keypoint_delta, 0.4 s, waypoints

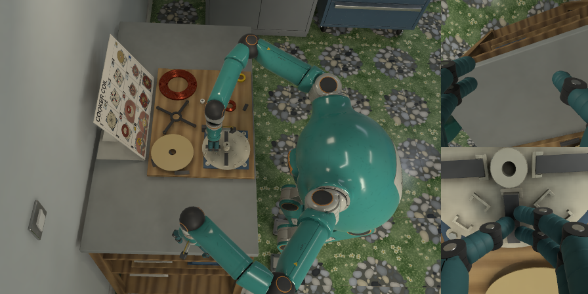R 36 1502 900, 1 100 -1, -1 -1 -100, 0, tips 0 -9 144, 12 8 145, -12 7 146. L -29 1401 455, 0 100 0, -92 0 39, 77, tips 0 48 146, 12 -46 147, -12 -46 147. Base. Camera 1552, 4 86 51, 100 -4 0

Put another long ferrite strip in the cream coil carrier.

R500505500t500504498i500498499m500496498 L500500500496500502504500498t500500500i500500500m500500500 B500500500
